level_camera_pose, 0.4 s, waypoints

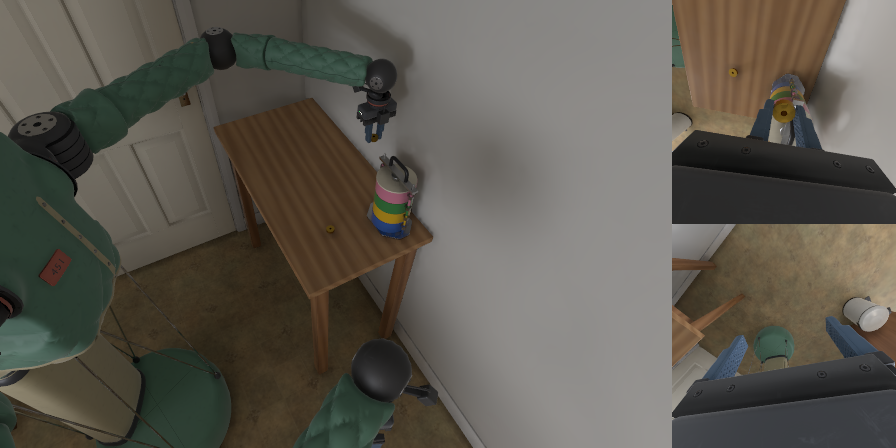R 77 804 206, 0 100 0, 6 0 -100, 110. L 134 813 1011, -1 100 0, 88 1 48, 29. Base. Camera 1129, 1 78 63, 100 -2 0
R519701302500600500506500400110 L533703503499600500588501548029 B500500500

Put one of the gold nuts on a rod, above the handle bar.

R519701301500600500506500400110 L544703500500600501587500549019
